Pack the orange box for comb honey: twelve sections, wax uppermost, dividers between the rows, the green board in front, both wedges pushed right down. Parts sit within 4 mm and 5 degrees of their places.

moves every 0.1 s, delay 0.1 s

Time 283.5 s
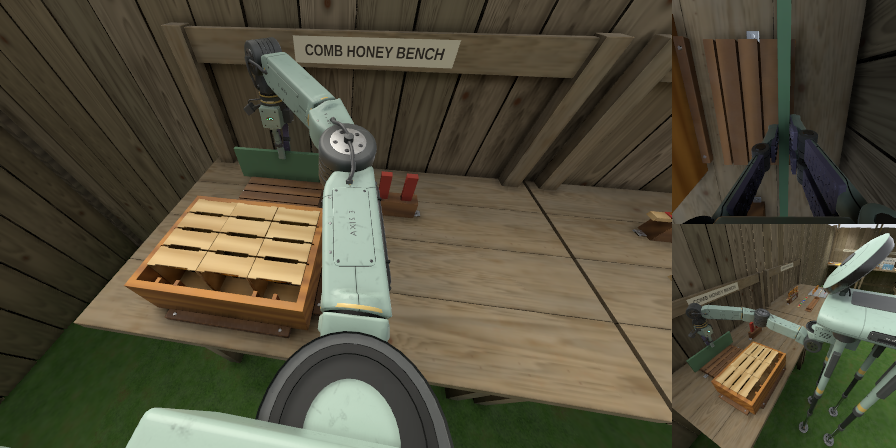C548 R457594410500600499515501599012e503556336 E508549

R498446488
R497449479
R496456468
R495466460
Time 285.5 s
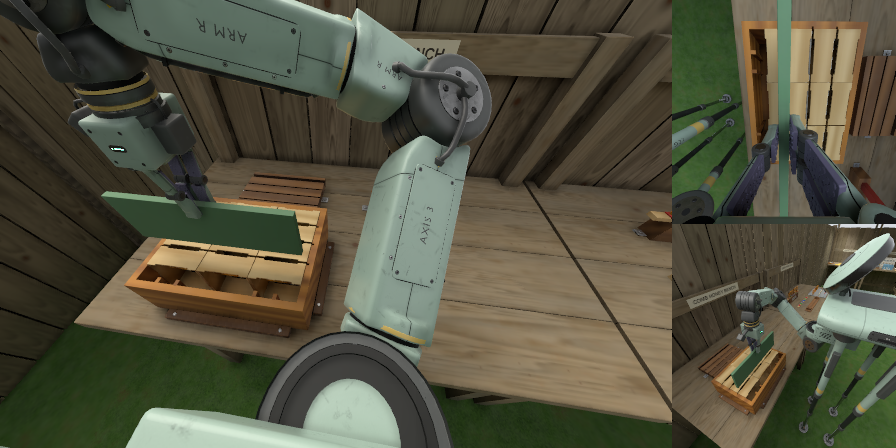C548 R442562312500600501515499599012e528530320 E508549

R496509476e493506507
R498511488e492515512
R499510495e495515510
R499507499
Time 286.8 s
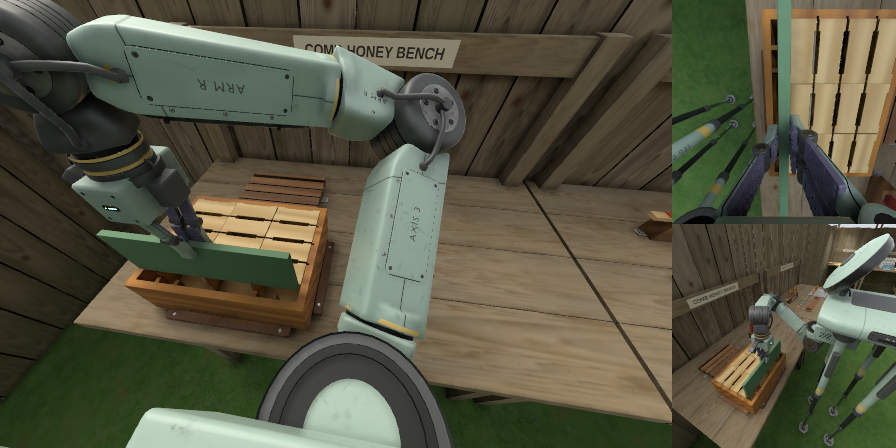C548 R441573303500600500515500599012e525536325 E508549

R500520500
R500527500
R500532500
R500531501
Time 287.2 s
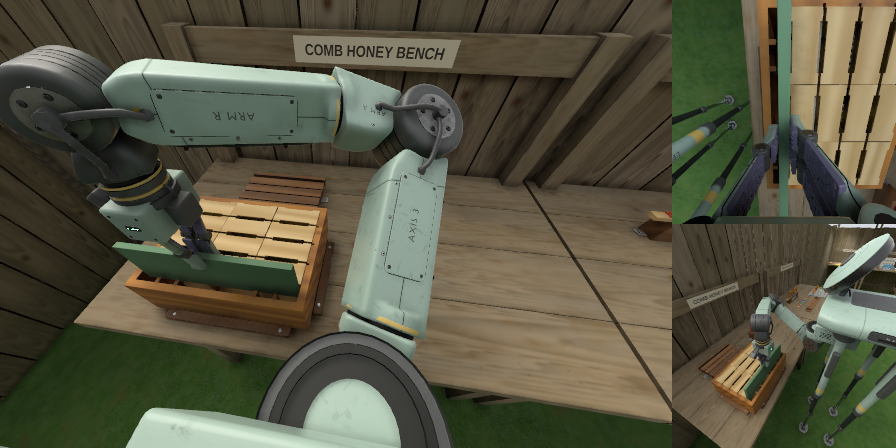C548 R441582303500600500515500599012e526539326 E508549

R500526502
R501519502
R501513501
R500507500
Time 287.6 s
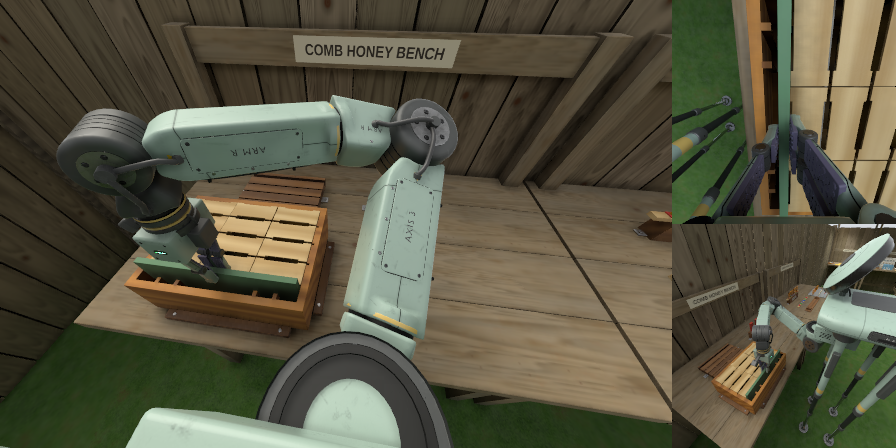C548 R441594304500600500515500599012e527544328 E508549

hold
R500499500
hold
R500500500500500500510
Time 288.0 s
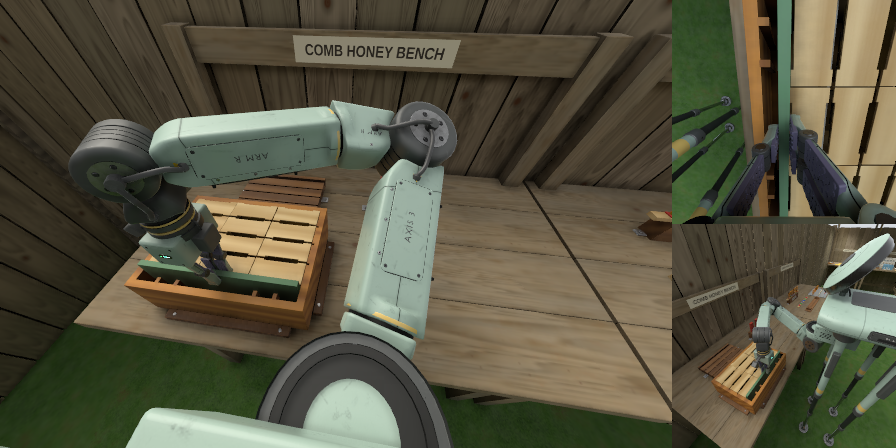C548 R441596304500600500515500599012e527545328 E508549

R500500500500500500507
hold
hold
R500498500
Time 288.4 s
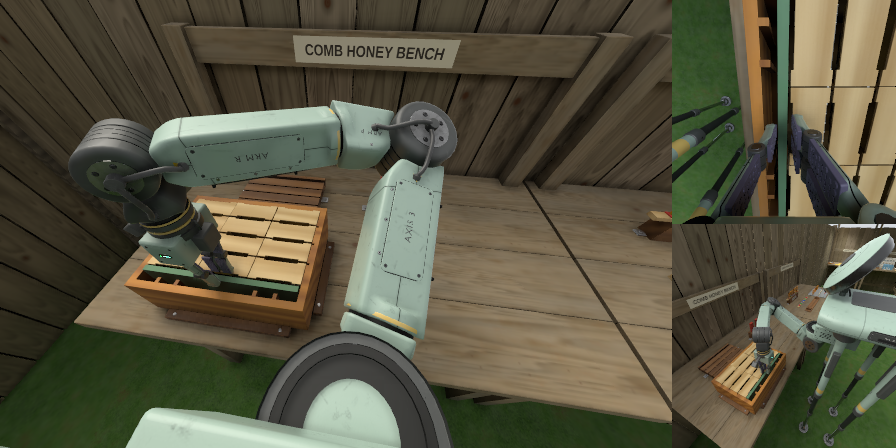C548 R441596304500600500515500599019e527545328 E508549

R501488501
R504477503
R514469511e513496494
R525467520e524501492
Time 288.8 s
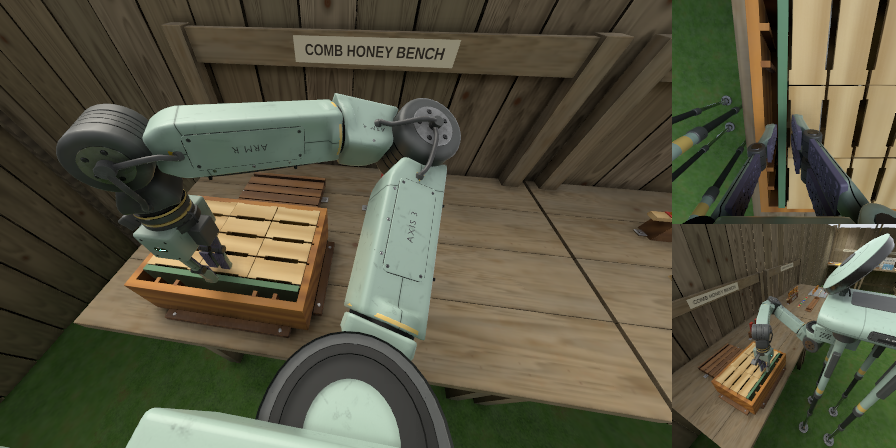C548 R442591304500600500515500599019e528543327 E508549

R534475529
R539486532
R542494535e542504478
R543498535500500499521e541499473
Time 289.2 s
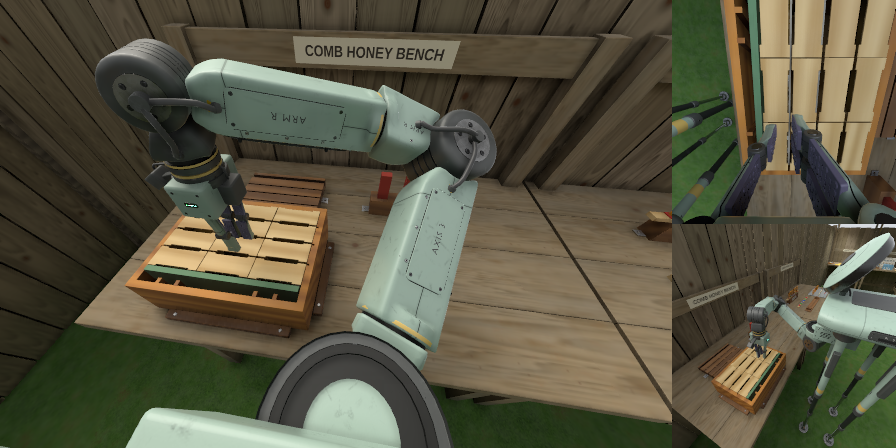C548 R455580315499600500515500599019e541546323 E508549

R544499535e538495470
R544500535e533499473
R543500535e529495472
R543501536501501500500e524500476
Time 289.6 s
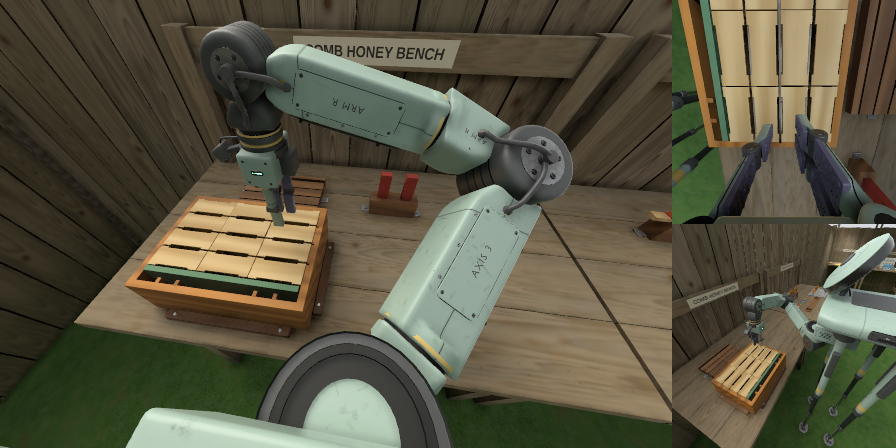C548 R471579329500600500515501599028e558546311 E508549

R543500535e518504482
R542501534e515498481
R542500535500500499500e512495483
R543500535
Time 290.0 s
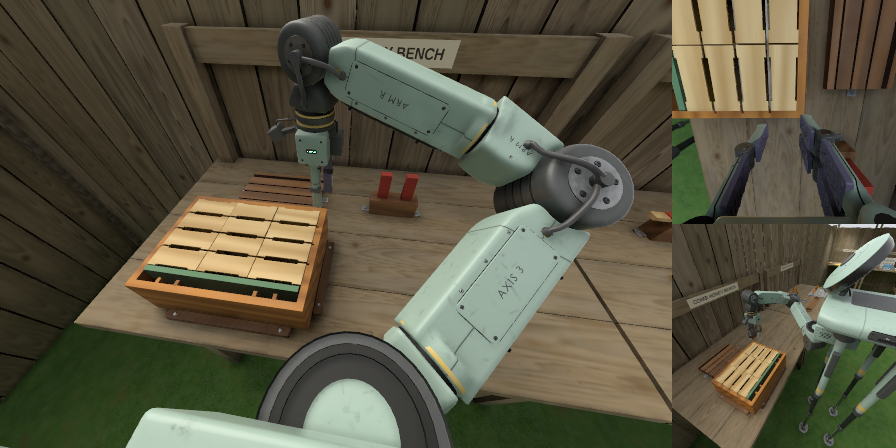C548 R492580345499600500515501599040e567546301 E508549

R543500535
R542501535e504499493
R542501535501501499500e501491493
R542500535e499495498
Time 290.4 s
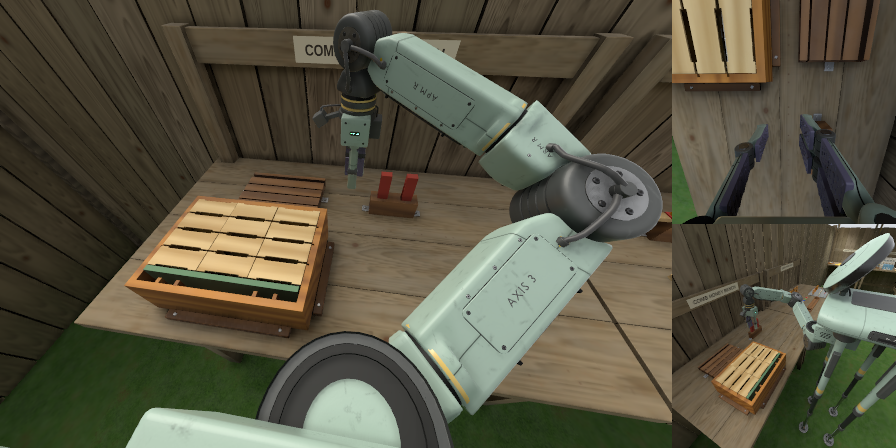C548 R511580360500600499515501599040e570546298 E508549

R540501533e498502504
R536504530e497504507
R529507524e498506507
R519510517e499507506
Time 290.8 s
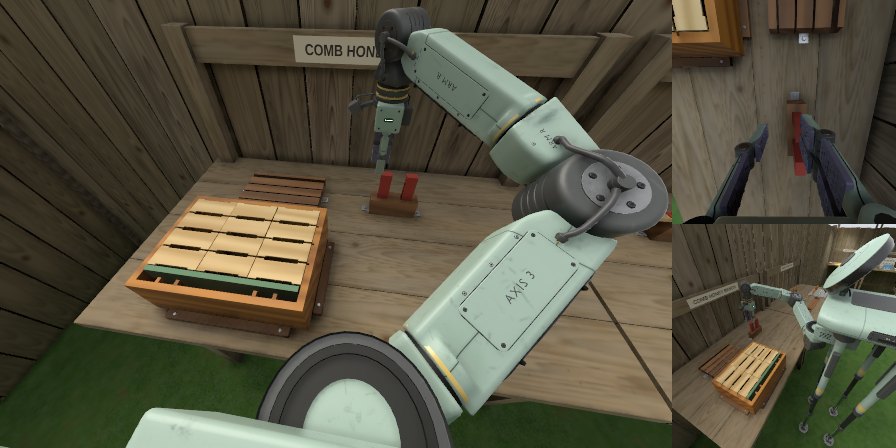C548 R529580374500600499516501599040e569546299 E508549

R508511509e500506504
R502509503e501503501
R499505500
R499502500
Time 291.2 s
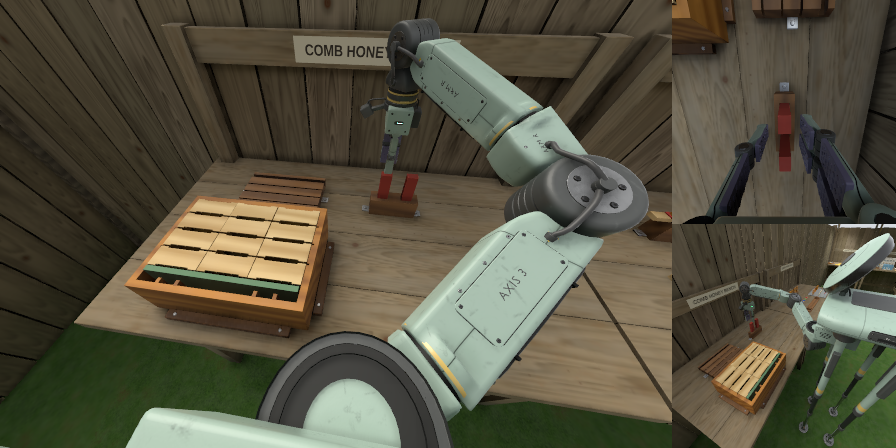C548 R534585379500600500516500599040e569549300 E508549

hold
hold
R501509500500499500500
R501519501500498500500
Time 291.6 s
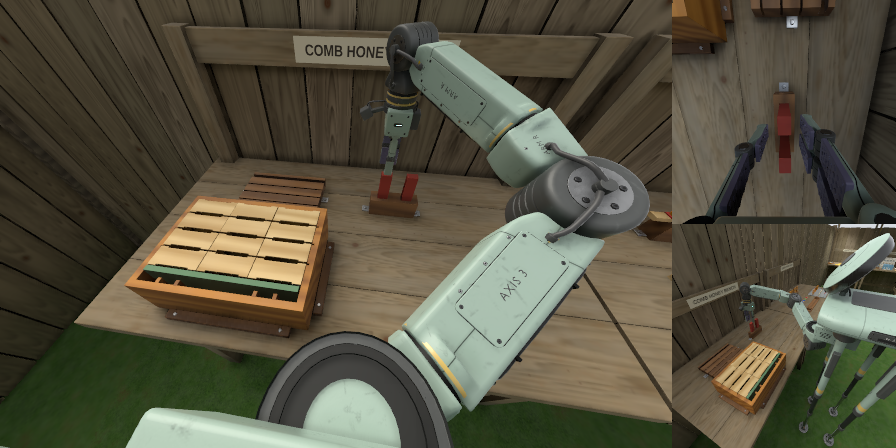C548 R534585379500600500516500599040e570549300 E508549

R501524501
R501522500500499500469
R500515499
R500508500
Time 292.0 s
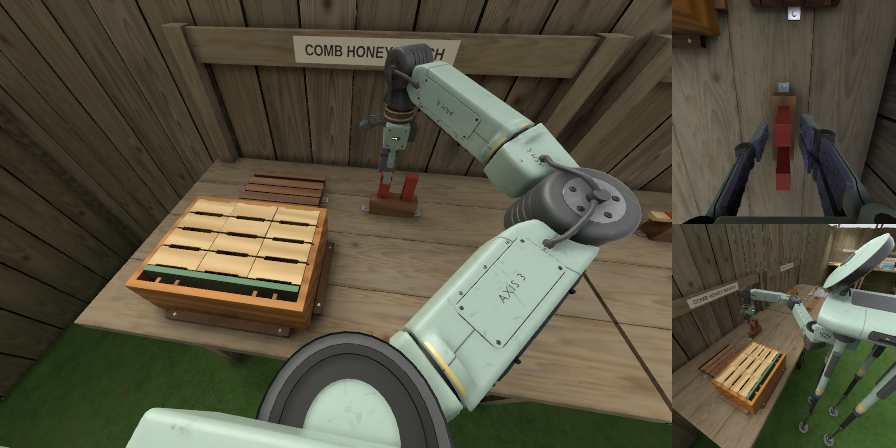C548 R534593379501600500514500599040e571553300 E508549

hold
hold
R500500500
hold
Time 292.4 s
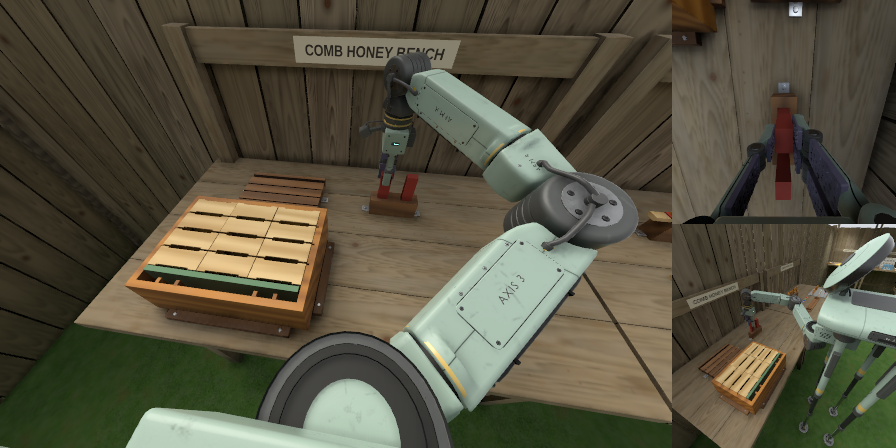C548 R534596379501600500514500599020e572554300 E508549

hold
R500488500
R500474500
R500459500
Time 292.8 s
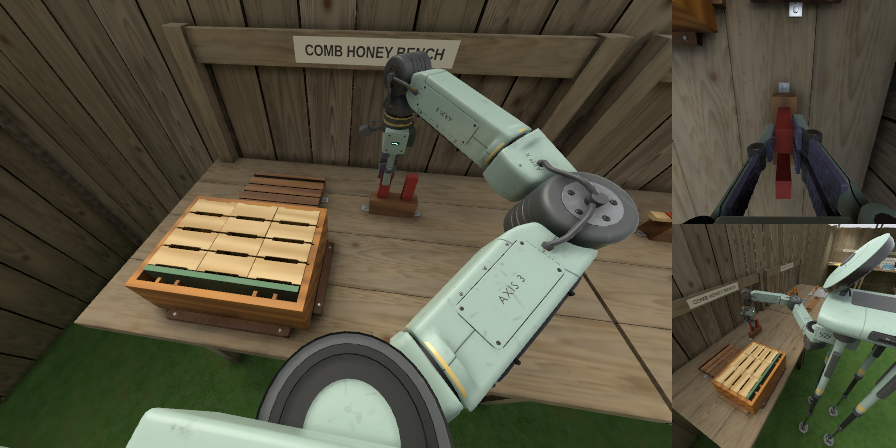C548 R534594379501600500514500599019e572553299 E508549

R498451499
R493447495
R486450490
R476457484
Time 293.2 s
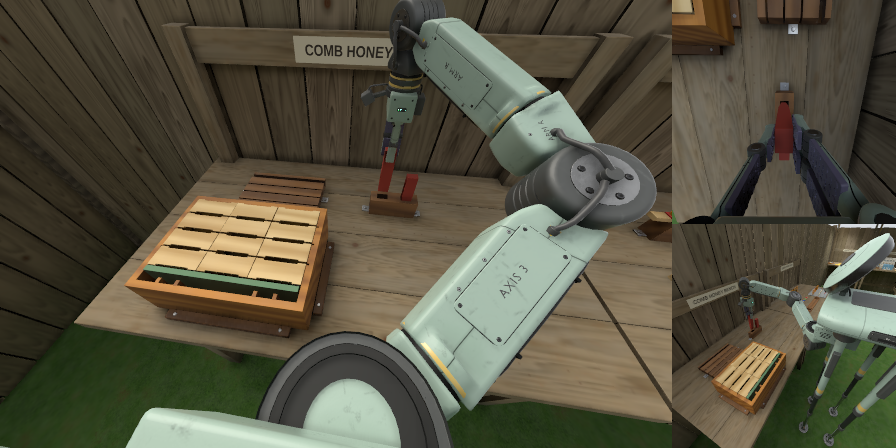C548 R533574378500600500514500599019e567543300 E508549

R466464479
R461476475
R458484473
R455491471
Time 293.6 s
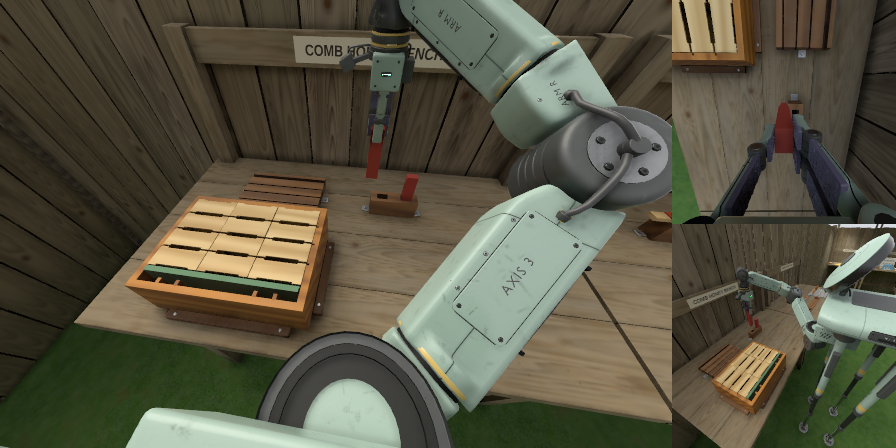C548 R520559370501600500514499599019e562534299 E508549

R454496470
R454499471
R453500471
R452501470
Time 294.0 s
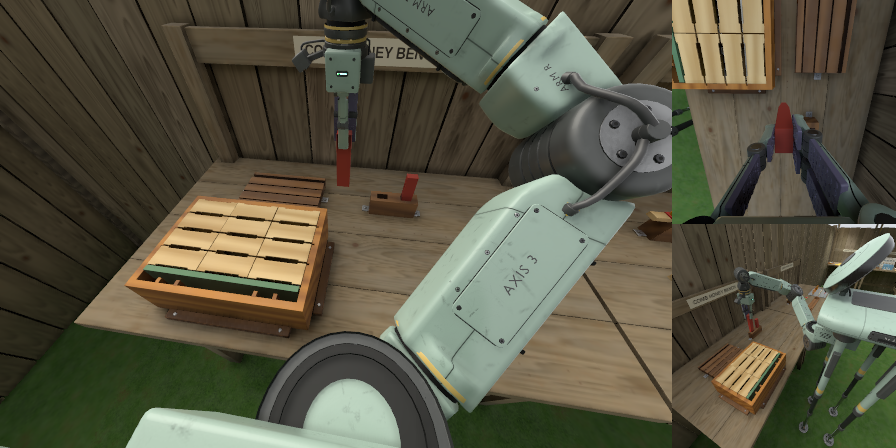C548 R500556357501600500514499599019e559530299 E508549

R453500470e487500514
R454500471e485502517
R454501471e481502519
R453500470e477501520
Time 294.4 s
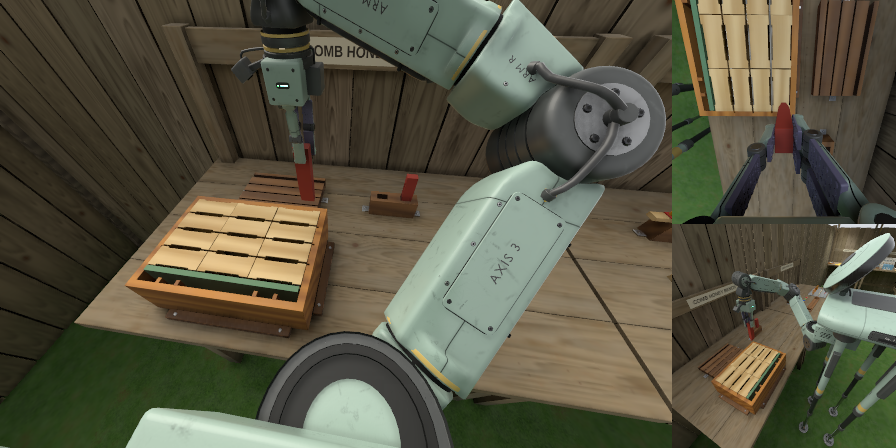C548 R480556344501600500514499599019e553528303 E508549

R454500471e474497518
R453501470e469500521
R454500470e466500520
R454500471e462502522
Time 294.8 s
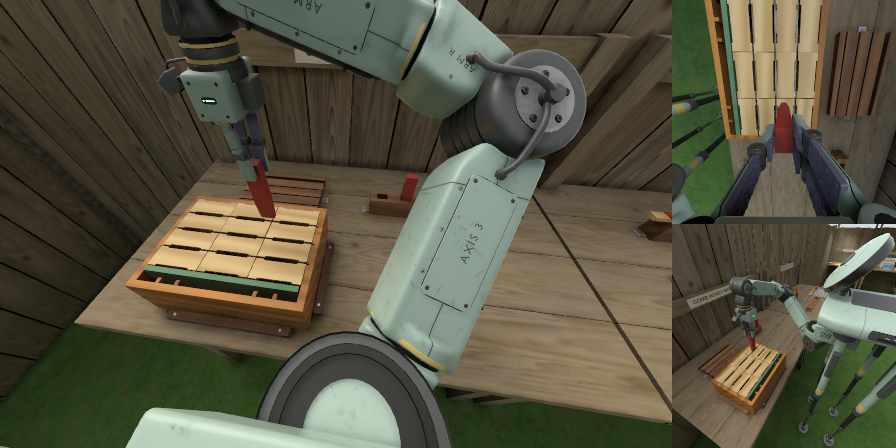C548 R460556331501600500514500599019e541527312 E508549

R454500471e460500519
R454500471e456502518
R454500470e454501514
R454501471501500501500e451504513
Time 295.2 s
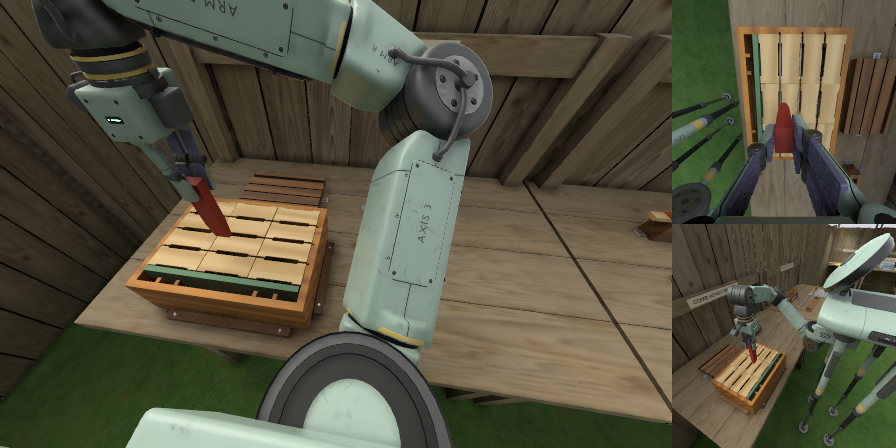C548 R440556319501600500514500599019e524527320 E508549

R456502472e453501508
R463503476e460501504
R470505480e464507506
R481509488e477511507
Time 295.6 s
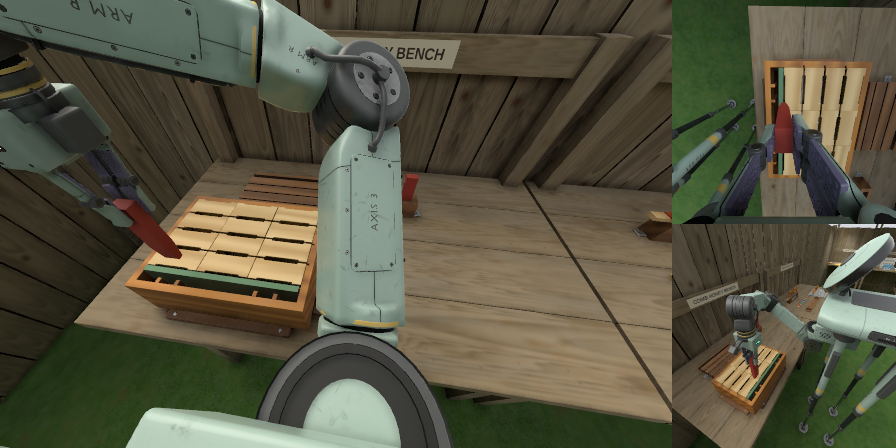C548 R421557307501600501514499599019e503528324 E508549

R490512494
R497510499
R500507500
R500504500
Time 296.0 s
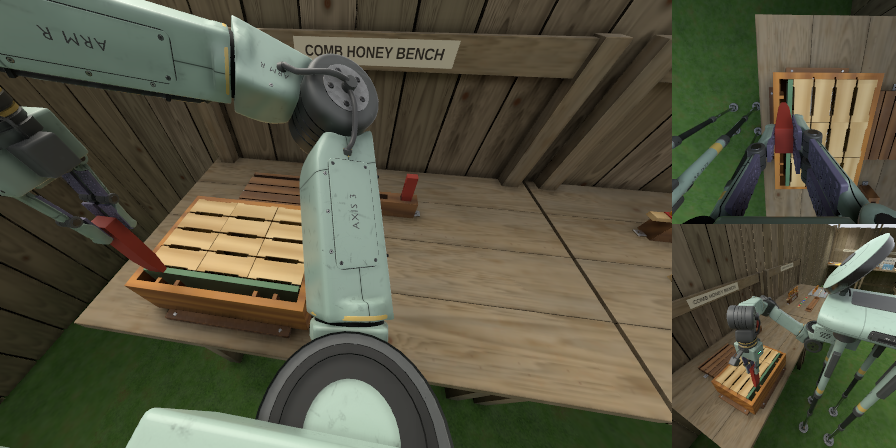C548 R416561303500600501514499599019e497531326 E508549

hold
hold
hold
R500509500
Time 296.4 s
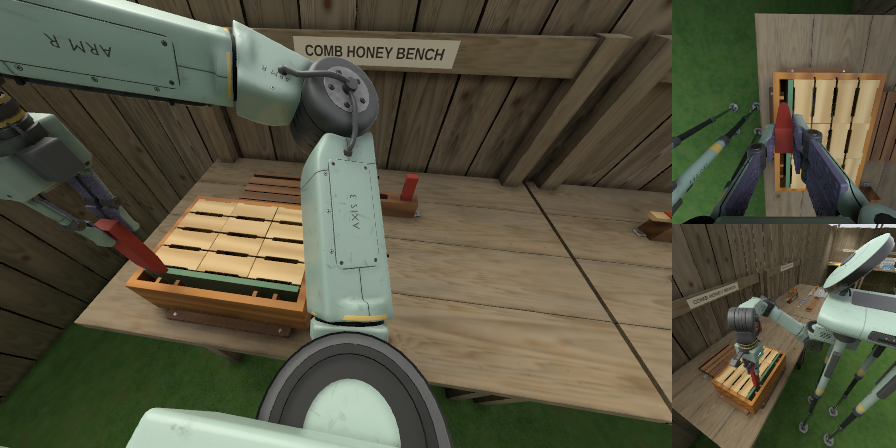C548 R416562303500600501514499599019e497532326 E508549

R500518500
R500519501
R500514500
R500510500
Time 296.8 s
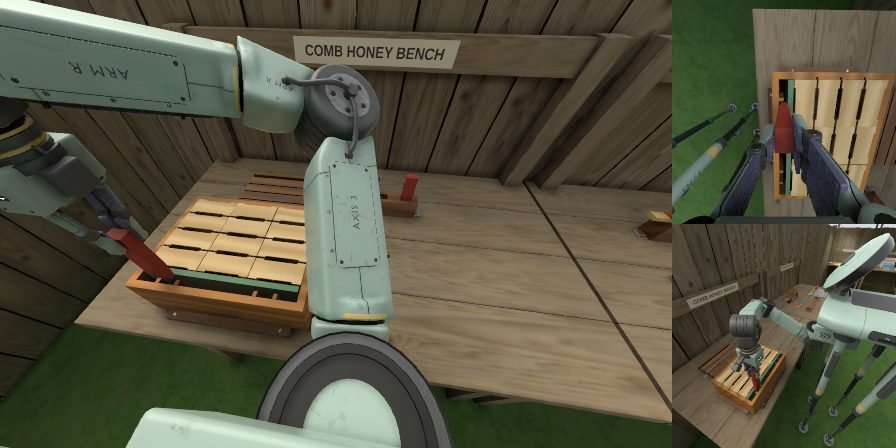C548 R416569303500600501514499599019e498534327 E508549

R500506500
R501503500
hold
R500500500
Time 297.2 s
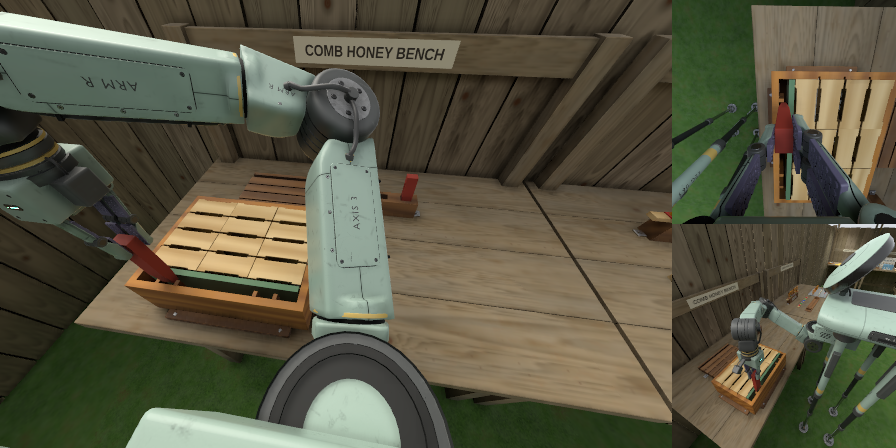C548 R416571303500600501514499599019e499535328 E508549

hold
R500501500
R500508500
R500518500
R500529501
R500536501
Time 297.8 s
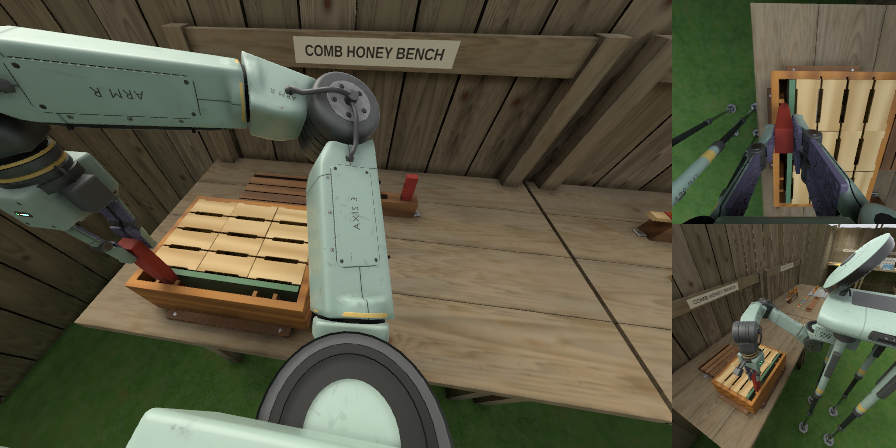C548 R416574303500600501514499599019e499537329 E508549

R500536500
R500533499
R500526500
R500518500
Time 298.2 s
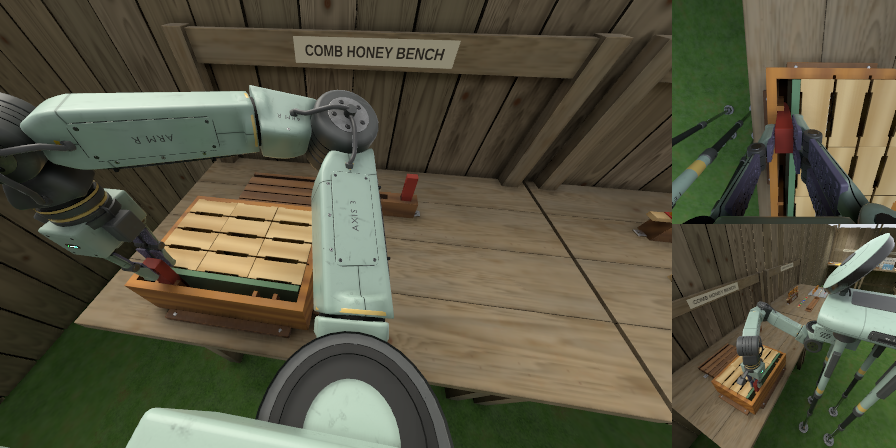C548 R416590303500600501514499599019e500543332 E508549

R500511500
R500505500
R500502500
hold
